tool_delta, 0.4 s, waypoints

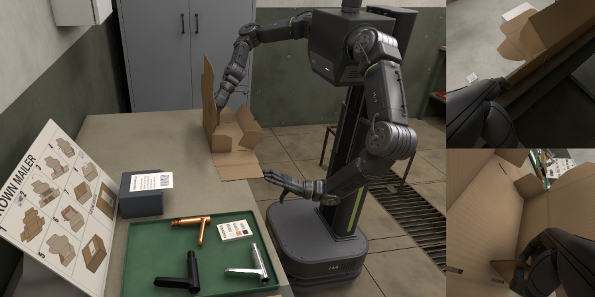R -26 552 1206, -41 91 10, -24 0 -97, 0, tips 14 30 89, 17 42 90, 6 38 53, -8 35 47, -18 35 43. L 172 676 880, -80 58 14, 57 82 -9, 81, tips 12 31 89, 18 -110 90, 3 -111 91, -10 -111 88, -25 -104 71. Base. Camera 1398, 1 51 86, 100 -2 0

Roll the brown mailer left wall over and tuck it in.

R502499507500501500500t503518490i503485489m500500501r500500500l500500500 L494491514500500500500t500500500i500500500m500500500r500500500l500498499 B500500500
